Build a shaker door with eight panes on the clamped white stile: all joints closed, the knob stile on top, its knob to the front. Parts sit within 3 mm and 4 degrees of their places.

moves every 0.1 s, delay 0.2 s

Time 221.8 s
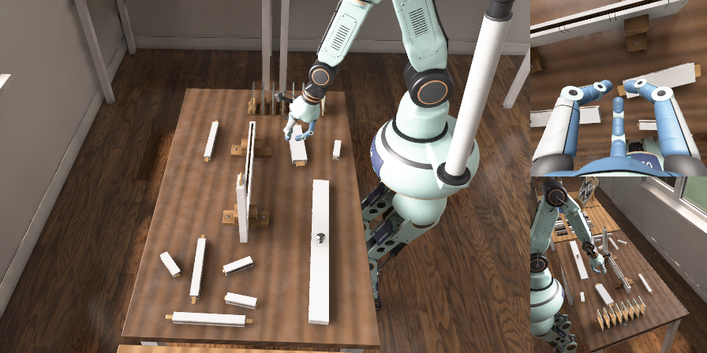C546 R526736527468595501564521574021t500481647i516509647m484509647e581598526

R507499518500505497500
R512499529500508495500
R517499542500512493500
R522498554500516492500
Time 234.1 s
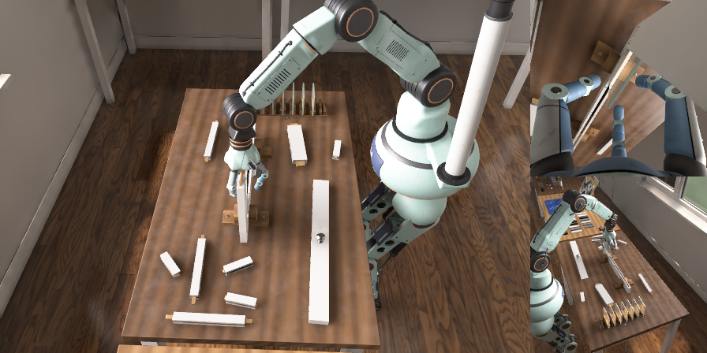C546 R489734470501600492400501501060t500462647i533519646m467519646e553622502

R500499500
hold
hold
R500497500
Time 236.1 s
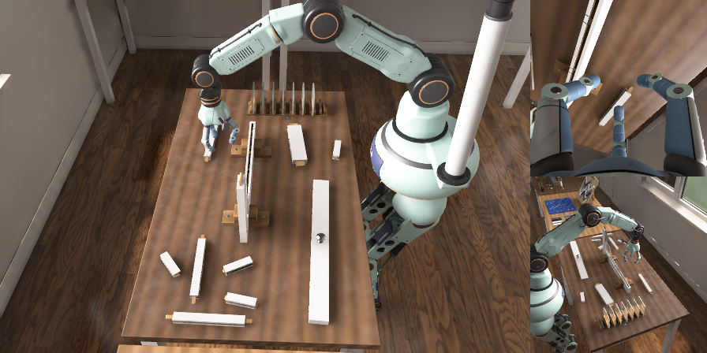C546 R463739527506600498400507504060t500461647i533519646m467519646e538637526

R480525550502503505500
R483526544501502504500
R486526534501501503500
R491523520500500502500
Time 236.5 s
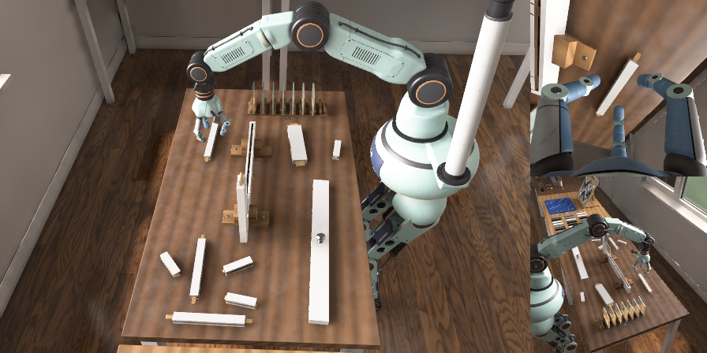C546 R456748545502600500400502508060t500461647i533519646m467519646e532650536

R496518509
R499511502
hold
R500501500
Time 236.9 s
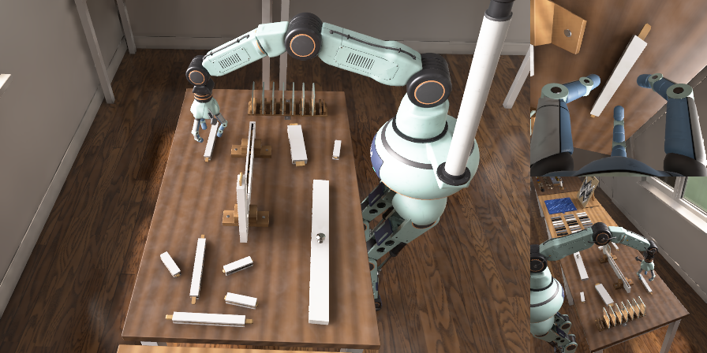C546 R453756551500600499400500508060t500461647i533519646m467519646e530658539

hold
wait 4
R500507500
R500514500500499501500
R500517500
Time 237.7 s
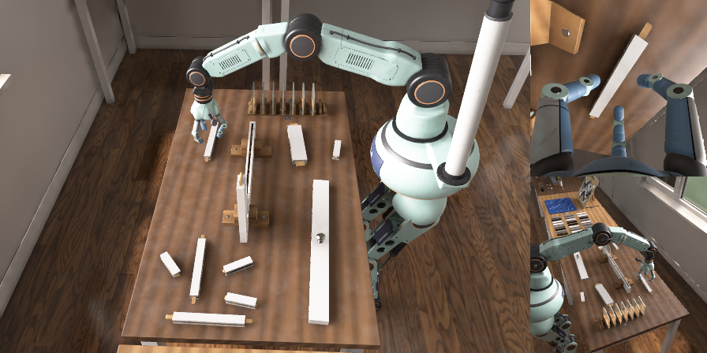C546 R453757551500600500400500508060t500461647i533519646m467519646e530658539

R500516500
R500514500
R500510500
R500505500
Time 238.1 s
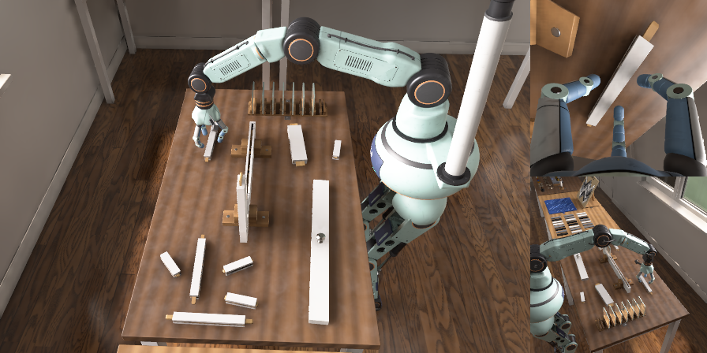C546 R453764551499600499400499507060t500461647i533519646m467519646e529662539

hold
hold
hold
Rt500512501i493496502m506496502
hold
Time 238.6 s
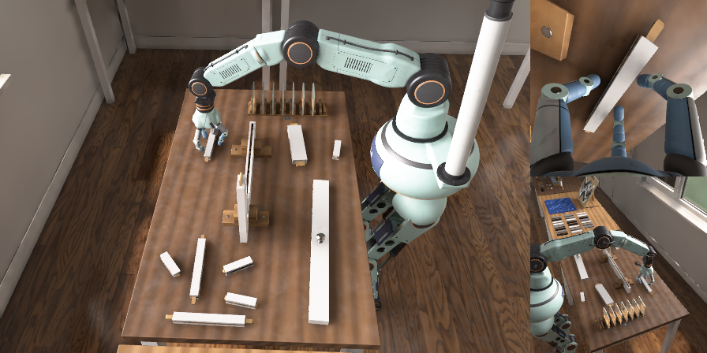C546 R453766551499600500400499507060t500461647i533519646m467519646e529663539

Rt500513500i492496501m507496501
Rt500511499i490494499m509495499
Ri490494498m510494498
Rm509495499
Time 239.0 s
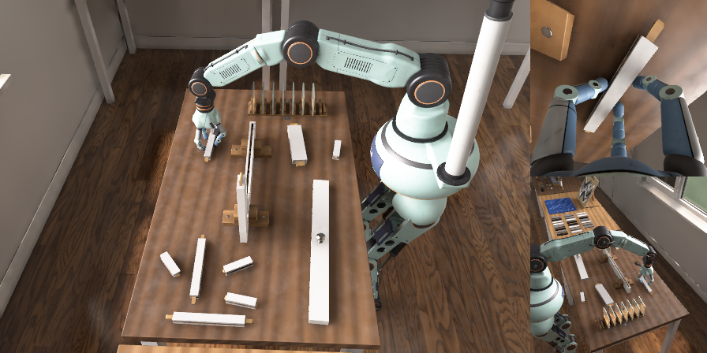C546 R453766551499600500400499507035t500478647i523514648m476514648e529663539

Rt500505499i490493498m509494499
Rt500508498i491493497m509493498
Rt500510497i491492497m509491497
Rt500513495i492491496m509490495
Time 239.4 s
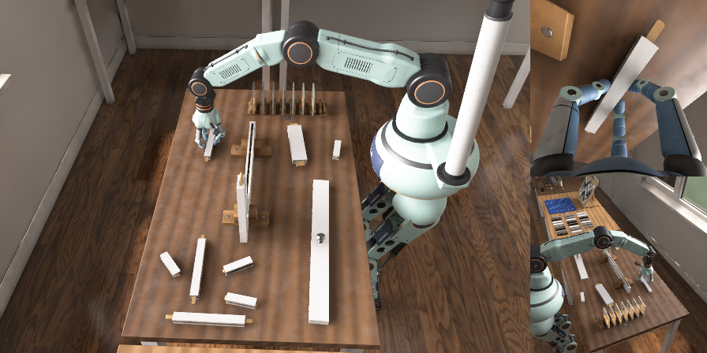C546 R453766551499600500400499507025t500478648i516511647m483511648e529663539

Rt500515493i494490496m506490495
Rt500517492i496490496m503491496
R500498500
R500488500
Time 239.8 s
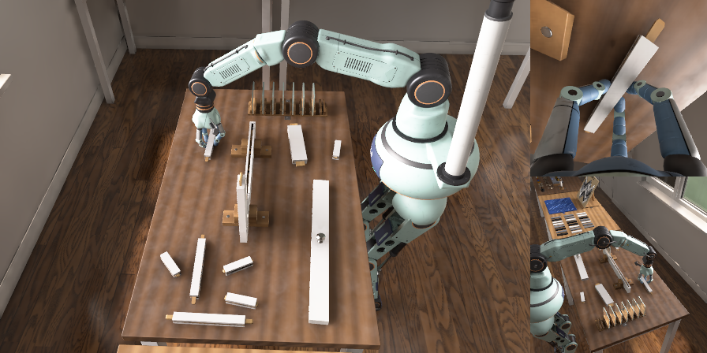C546 R453766551499600500400499507022t500479648i514510647m485510647e529663539

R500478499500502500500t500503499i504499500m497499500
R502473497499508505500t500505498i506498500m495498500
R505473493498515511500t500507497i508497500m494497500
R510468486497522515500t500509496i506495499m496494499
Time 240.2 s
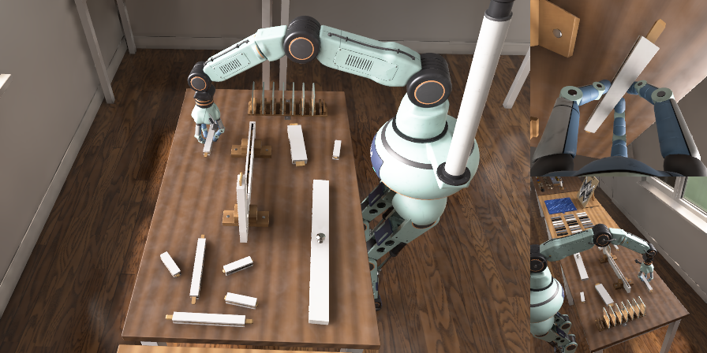C546 R453758550496600499401496512026t500478648i517511647m483512647e531655539

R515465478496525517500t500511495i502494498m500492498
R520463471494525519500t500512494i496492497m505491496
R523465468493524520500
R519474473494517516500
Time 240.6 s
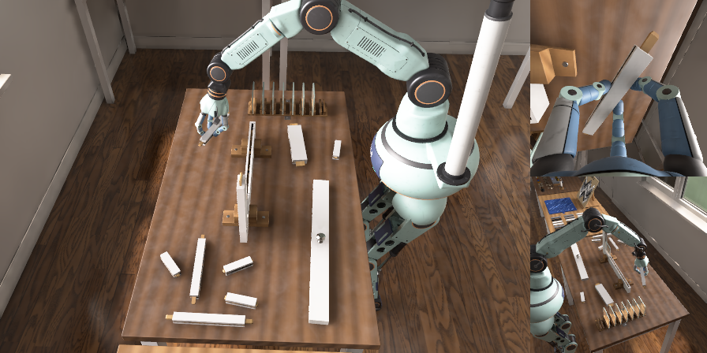C546 R458743541470595498415474546030t500480647i522511647m479511647e543629534

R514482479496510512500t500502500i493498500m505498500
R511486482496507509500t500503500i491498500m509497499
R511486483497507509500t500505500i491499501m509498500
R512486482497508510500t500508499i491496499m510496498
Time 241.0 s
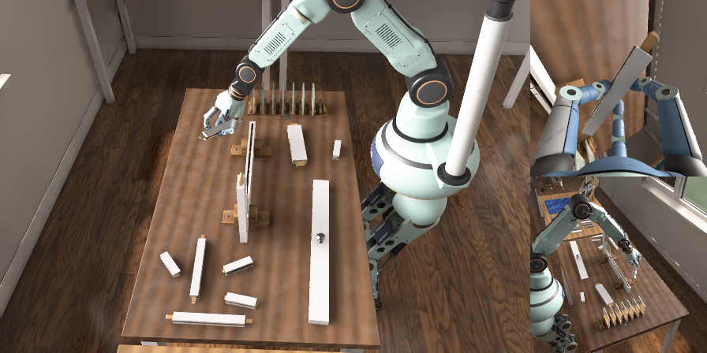C546 R465733532451587499433463564027t500478647i519512648m482511647e554616529

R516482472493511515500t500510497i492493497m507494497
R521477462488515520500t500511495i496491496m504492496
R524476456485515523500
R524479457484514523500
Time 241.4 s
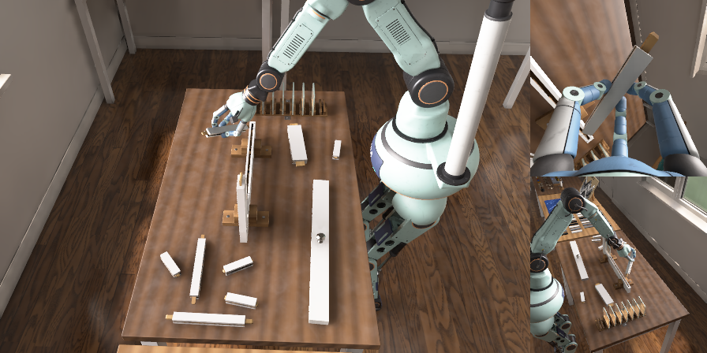C546 R472725520432574500455458579020t500480648i513512648m487511647e563608523

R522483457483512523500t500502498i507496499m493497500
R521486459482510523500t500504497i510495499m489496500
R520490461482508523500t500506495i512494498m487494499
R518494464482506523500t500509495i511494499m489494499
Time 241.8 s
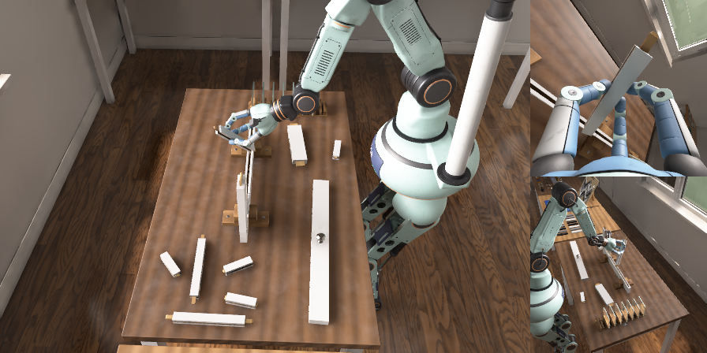C546 R482716502412547500484470594025t500478647i517510646m483511647e567607513

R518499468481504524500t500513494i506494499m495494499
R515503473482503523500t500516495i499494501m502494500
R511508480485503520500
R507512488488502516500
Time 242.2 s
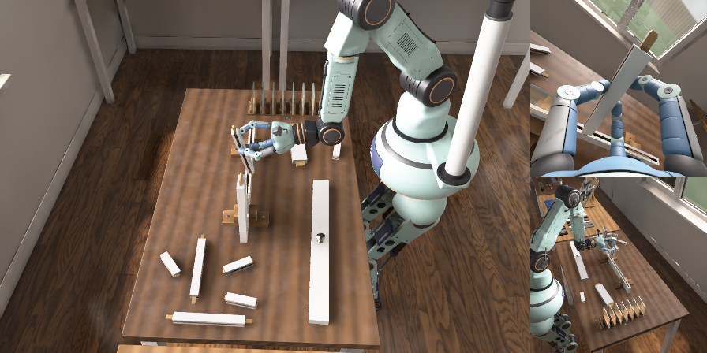C546 R490714487401511498498498600032t500479646i523511647m477511647e558619497

R504515495493501509500
R501516499t500502500i489497498m512497498
R500510500t500503499i486497496m513498497
Rt500505499m511497498
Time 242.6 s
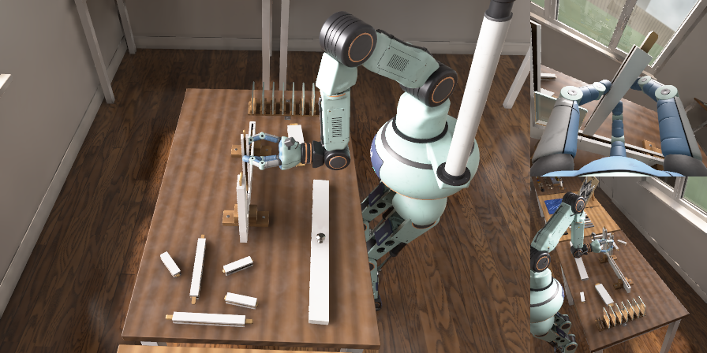C546 R492718485400500499499506600031t500479647i522512648m478511648e550632488

Rt500507498i496497499m502498500
Rt500509496i504498501m496498501
Rt500511495i508498502m493499502
hold
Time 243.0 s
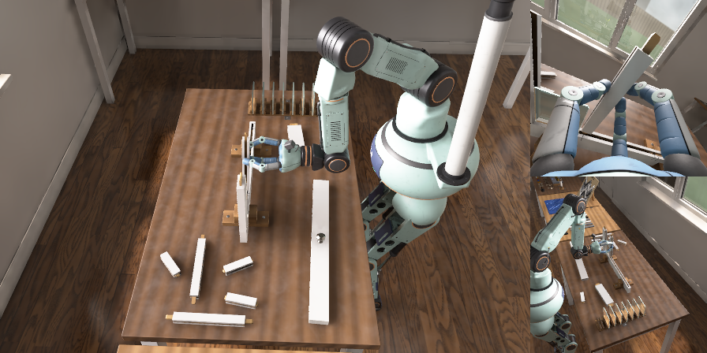C546 R492719485400500499499506600022t500480647i514513647m486512647e550633488

hold
hold
R499499500501501500500
R499498498501503500500
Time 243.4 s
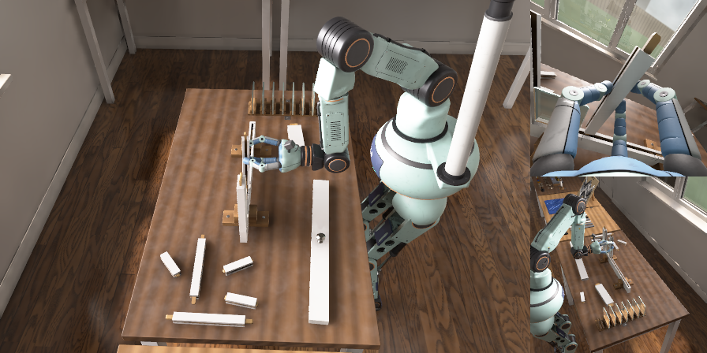C546 R492719485400500499499506600027t500482646i518515648m481515649e550633488

R500496497501505500500
R500495496501505499500
R499497496501504499500
R499500495
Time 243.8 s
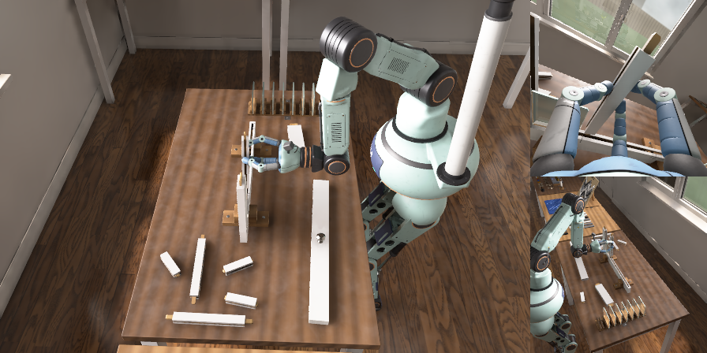C546 R491717484400500506506504600028t500482646i519515648m481515649e552632486

R500502495
R500502495501500500500
R500501495502500500500
R500501496502500500500
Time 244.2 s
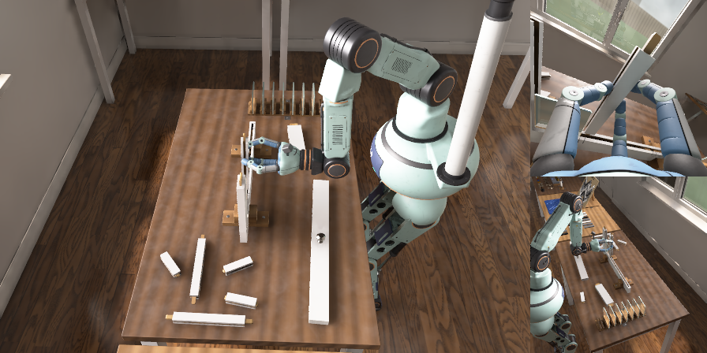C546 R491718482400501507507504600028t500482646i519515648m481515649e553632484

R500501496502500500500
R500501497502500500500
R500500497502500500500
R500500497502500500500
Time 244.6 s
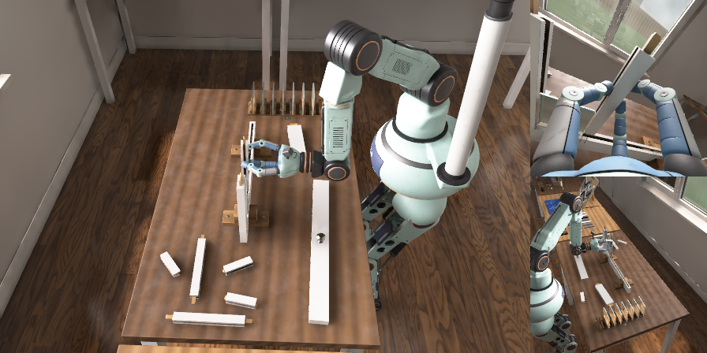C546 R491719480400500507507500600028t500482646i519515648m481515649e554633482

R500501497
R500504499501499500500
R500505501
R500505501
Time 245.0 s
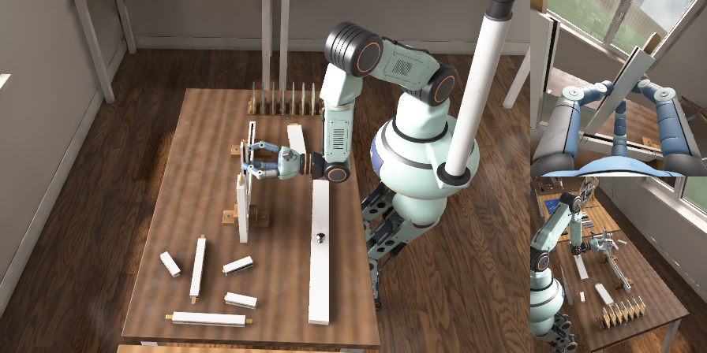C546 R491719479400500506506498600028t500482646i519515648m481515649e553633482

R500505501
R500506500
R500506500
R500507500
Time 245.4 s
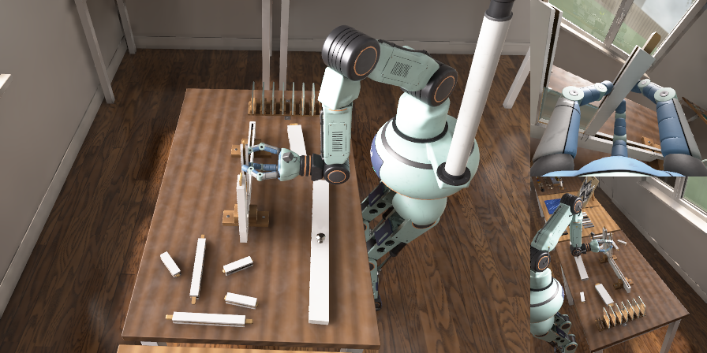C546 R491721479400500506506498600029t500482646i520515649m481515649e552636481

R500507500
R500507501
R500506501
hold
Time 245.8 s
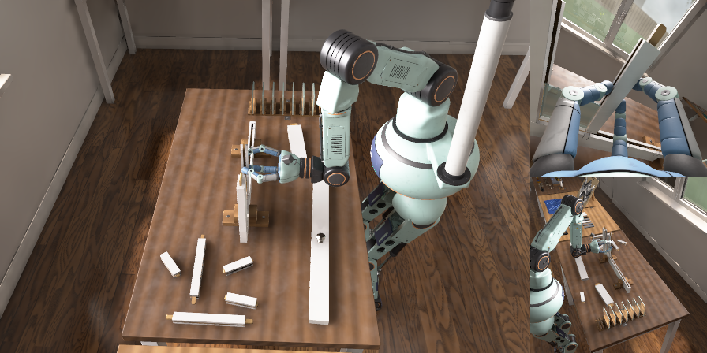C546 R491723479400500506506498600030t500482646i523515649m481515649e551638480

hold
Rt500493500i505503500m494504500
Rt500490499i509505500m491505500
Rt500492497i509505500
Rt500488499i509504499m492504499
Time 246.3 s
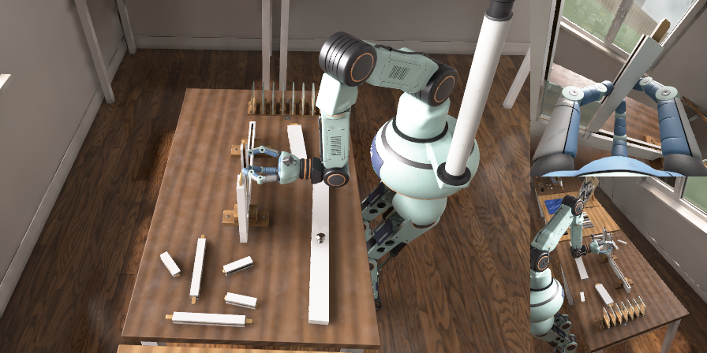C546 R491724479400500506506498600039t500477646i527517649m477517649e551639480

Rt500485501i505502498m492502498
Rt500488502i502500498
Rt500494502m496500499
hold
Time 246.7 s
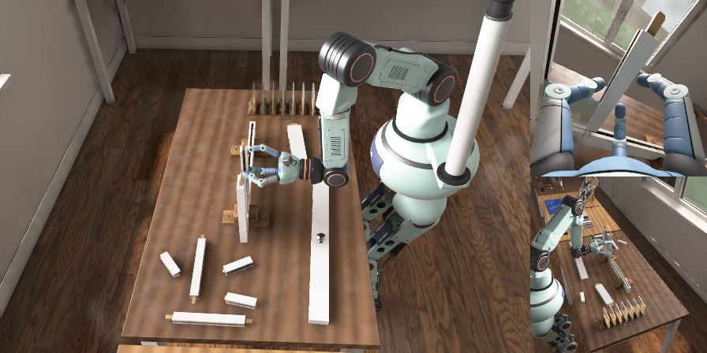C546 R491724479400500506506498600060t500463645i534520648m469520648e551638480

Ri500500499m499499499
hold
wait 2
R505500500t500503499i497498499m503498499
R511500500t500506499i492495499m508496499
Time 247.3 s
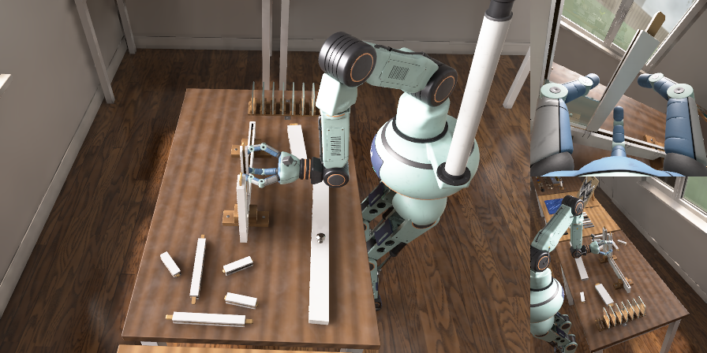C546 R492724480400500506506498600063t500460647i534520646m466519646e551638480

R518500500t500502500i498498500m502499500
R522501499501500499500t500499501i502501501m499501501
R519500498505499497500
R515500496509498495500
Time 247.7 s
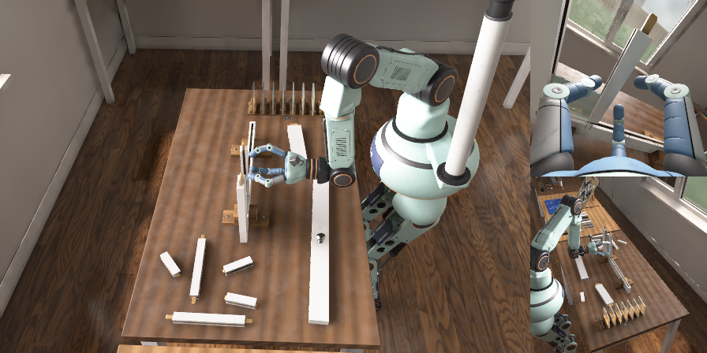C546 R498724480400501506506497600055t500463646i530517646m469518646e553638477

R512501494515496492500
R510502491520493489500
R509503488522490488500
R508504485523488488500
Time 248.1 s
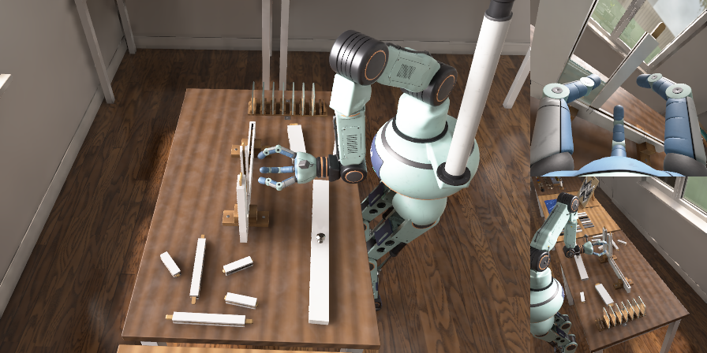C546 R504725477401511500498475597059t500462647i533519647m468519647e558632477

R507504481523487489500
R506505479523485490500
R505506477523484491500
R504506476522483492500
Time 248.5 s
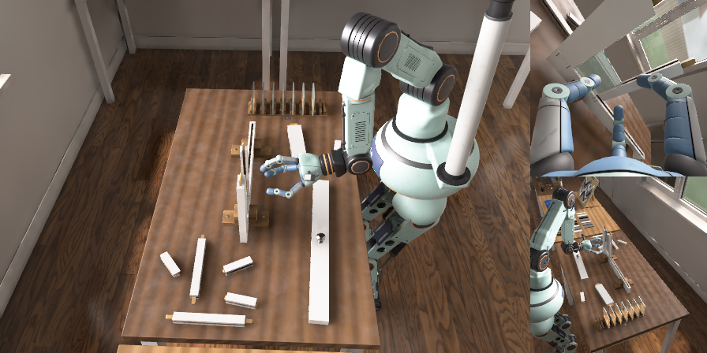C546 R508728469405529489474446580059t500462647i533519647m468519647e563624480

R503506476521481493500
R502506475521480493500
R502506474521480494500
R501505474520479495500
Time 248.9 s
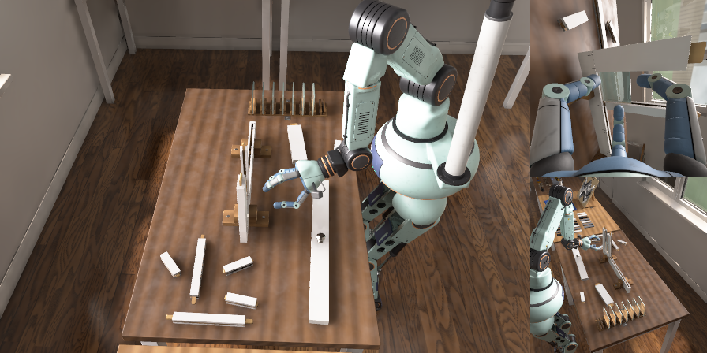C546 R509731458414544476450428548059t500462647i533519647m468519647e567618484

R500506474520478496500
R499506474520477497500
R499506474519476498500
R499506475518476498500
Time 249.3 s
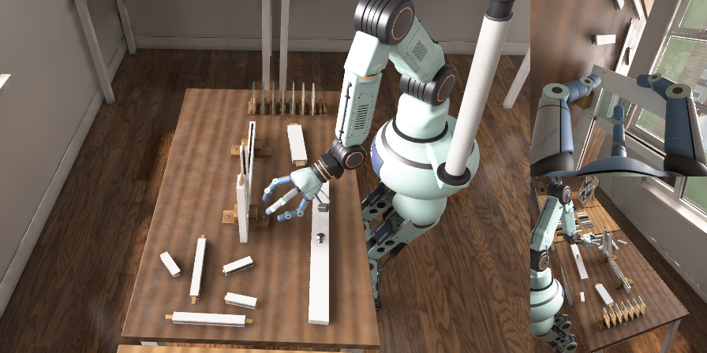C546 R510734446426557466437422506059t500462647i533519647m468519647e569615486

R498505476518476499500
R496505476518475499500
R495505477517475499500
R494505478517475500500
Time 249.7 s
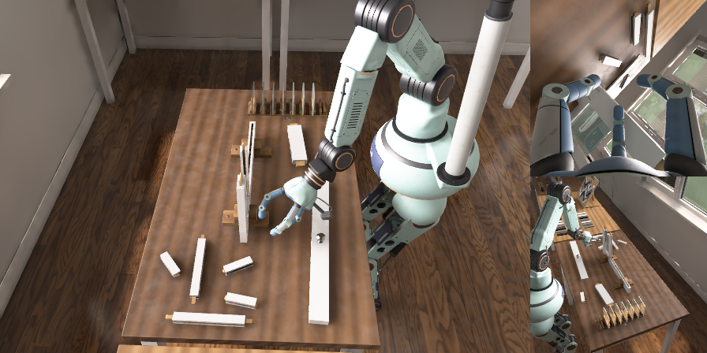C546 R510737434442570458444429457059t500462647i533519647m468519647e568615487

R492505478517474500500
R491506479517474500500
R489505480517474500500
R487506482517474500500
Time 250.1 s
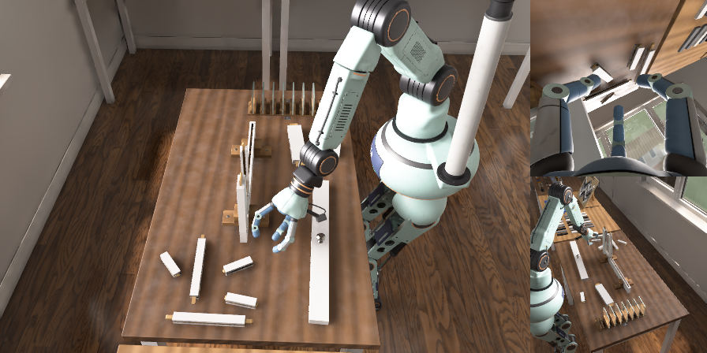C546 R507740425456580458465442426059t500462647i533519647m468519647e566618485

R486506483517474500500
R486506484517474500500
R485507486517474499500
R482508489518475498500
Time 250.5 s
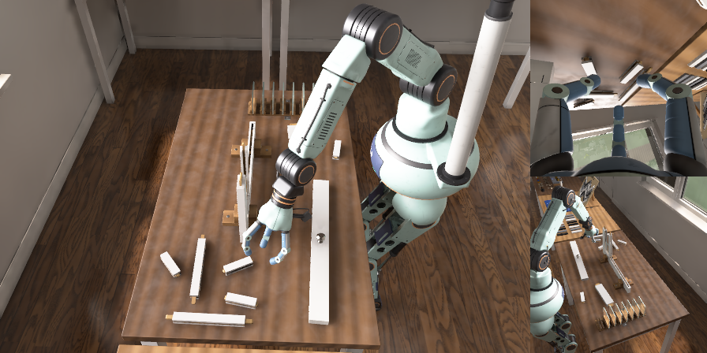C546 R501743417473591468504468405059t500462647i533519647m468519647e562625481

R480510494518476497500
R478513500519477495500
R478517507518483491500
R480520511515490488500
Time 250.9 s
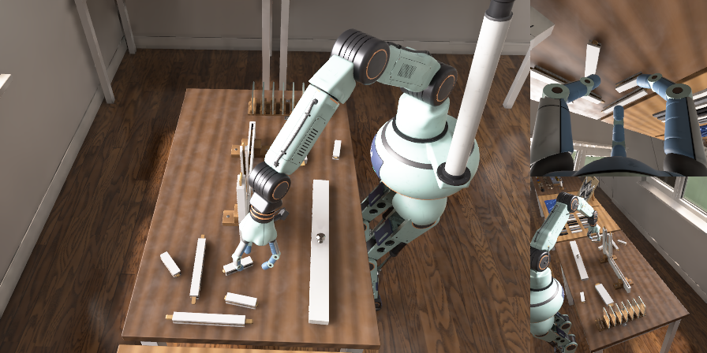C546 R492748416487598488537493407059t500462647i533519647m468519647e555639474

R488520510509495490500
R495517506504498495500
R499509502502500498500
hold
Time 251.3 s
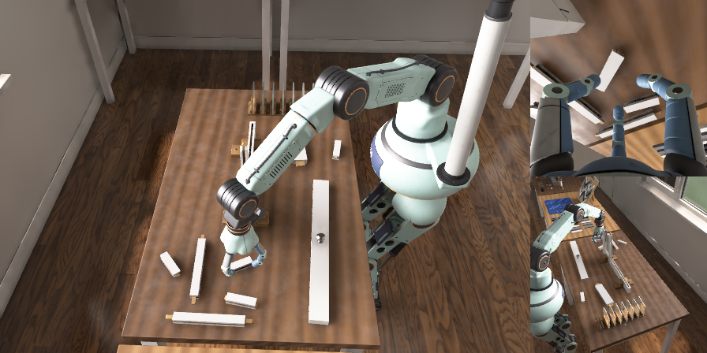C546 R488756419500600500543500410059t500462647i533519647m468519647e548657471

hold
hold
Rt500497500i492495500m509495500
Ri494497502m506496502
Ri494497502m506496502
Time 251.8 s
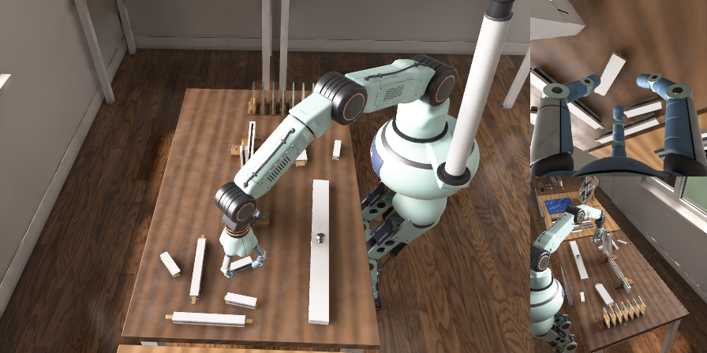C546 R488756419500600500543500410059t500462647i533519647m468519647e548659471

Ri494497502m506496502
Ri494496502m506497502
Ri494496501m507496501
Ri492495500m509495500
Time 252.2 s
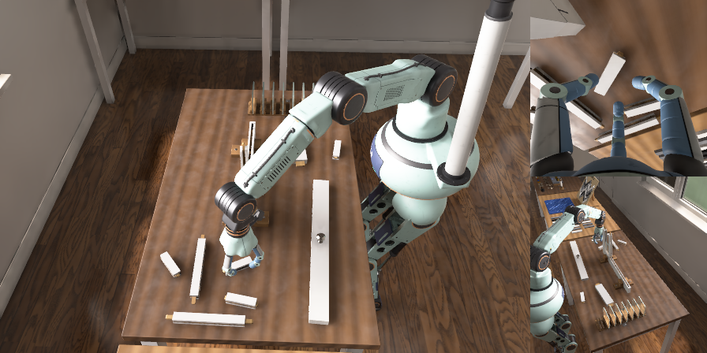C546 R488756419500600500543500410047t500459647i524514650m477513650e548659471

Ri490494499m510494498
Ri490494498m511494497
Ri490494497m509495497
Ri493496497
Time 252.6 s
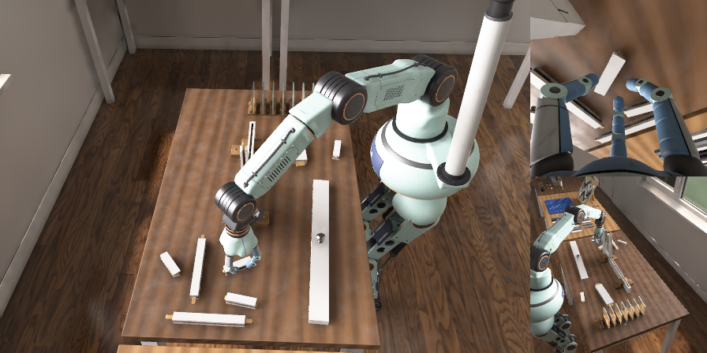C546 R488756419500600500543500409034t500459647i516509650m486508649e548659471

hold
R500501501
R499508501
R499514502499500501500
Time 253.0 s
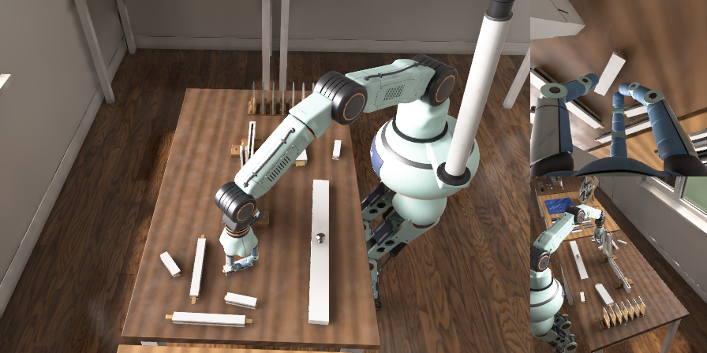C546 R488756419500600500543500409023t500459647i508504647m493504647e548659471

R500518501
R500517500
R500515500
R499510501
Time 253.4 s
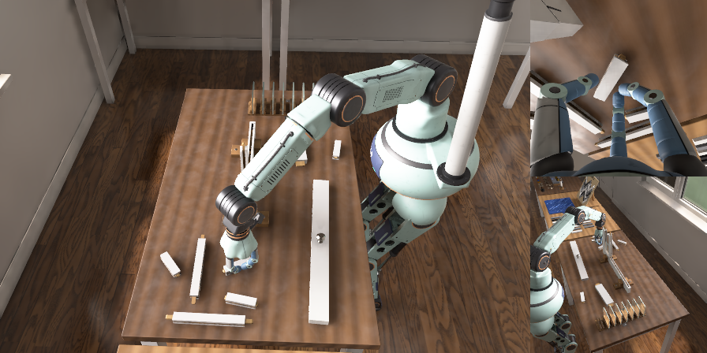C546 R488762420500600499543499410023t500459647i508504647m493504647e547662470

R499504503
R499501504
R499500503
hold
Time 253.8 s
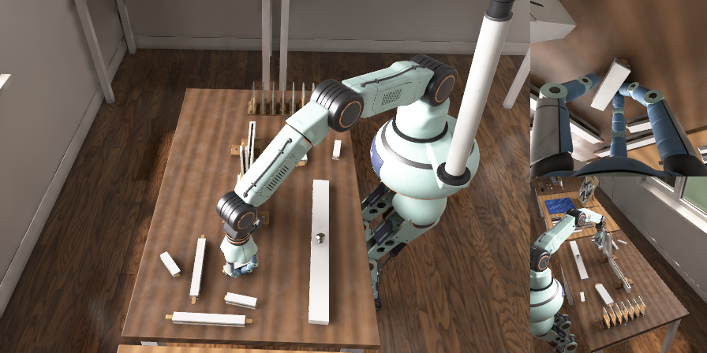C546 R487766421499600499543499409023t500459647i508504647m493504647e546663471

hold
hold
Rt500514500
hold
Rt500513500
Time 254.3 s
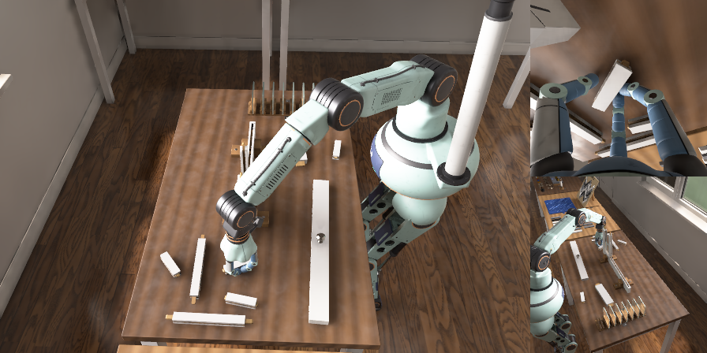C546 R487766421499600499543499409021t500462647i508504647m493504647e546663471

Rt500509499
Rt500512498i498498500
Rt500514496i498497500m501497499
Rt500515495i497494499m501494498
